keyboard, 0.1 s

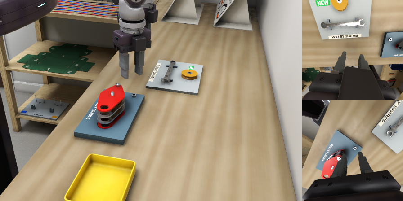R -39 413 838, -1 100 0, 83 1 56, 36. L -16 393 1012, -1 100 0, -45 0 -89, 40. Base. Camera 517, 2 52 86, 100 -4 0

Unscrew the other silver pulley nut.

R> a6 r2 s5 e11
